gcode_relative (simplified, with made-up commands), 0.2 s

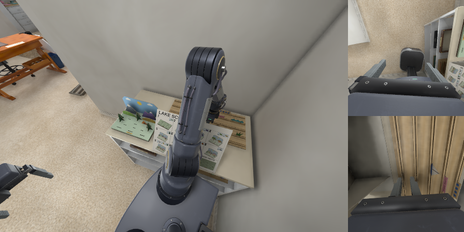R 60 -566 949, 0 0 -100, 21 -98 0, 22. L 420 150 1153, 0 0 -100, 0 -100 0, 110. Base. Head -58 52. Camera 12 -65 1589, 33 -52 -78, -85 -53 0

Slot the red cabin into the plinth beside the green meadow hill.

T1 G91 G1 X-33.6 Y-9.4 Z-10.3
T2 G91 G1 X-0.3 Y-0.2 Z0.1
